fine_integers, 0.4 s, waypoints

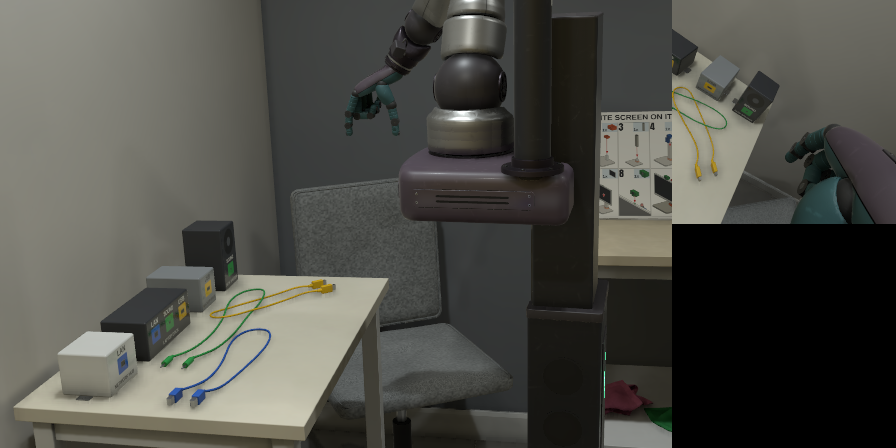R 330 -314 340, 0 0 -100, 100 2 0, 59, tips 15 -4 124, 16 96 125, 6 44 75, -10 40 67, -22 39 60. Base. Camera -227 1430 615, 34 -91 -25, -94 -33 -5
33018,-31398,34013,-22019,-22384,-11,5901,1521,-399,12431,1554,9644,12517,585,4361,7480,-1028,4018,6706,-2184,3914,5952,0,0,0

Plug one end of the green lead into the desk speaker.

35926,-26181,39893,-18339,-25537,-295,3208,1628,1561,10706,1622,7703,10718,580,4294,7524,-1029,4036,6611,-2157,3935,5914,-3,2,0
